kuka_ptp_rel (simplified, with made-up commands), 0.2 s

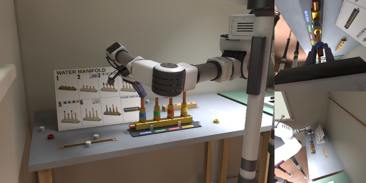R joints -85 87 82 110 57 94 80, 606 125 1000, -17 -52 -84, 95 -31 0, 25. Torso joints 665. Base. Camera -143 991 1292, 65 -72 -24, -75 -66 -2

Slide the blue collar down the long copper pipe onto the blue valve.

PTP_REL {A1 -0.40, A2 -2.20, A3 2.47, A4 0.29, A5 2.86, A6 -1.50, A7 1.38}
GRIP(0.0)
